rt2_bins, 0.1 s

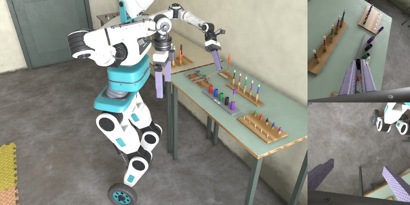R 338 -370 328, 0 0 -100, 0 100 0, 128. L 532 197 159, 37 -55 -74, -34 -83 45, 11. Base. Camera 592 -1340 890, -25 80 -54, 96 27 -4

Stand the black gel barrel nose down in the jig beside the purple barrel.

0 128 128 128 128 128 128 0 134 115 131 122 107 109 240 128 128 128
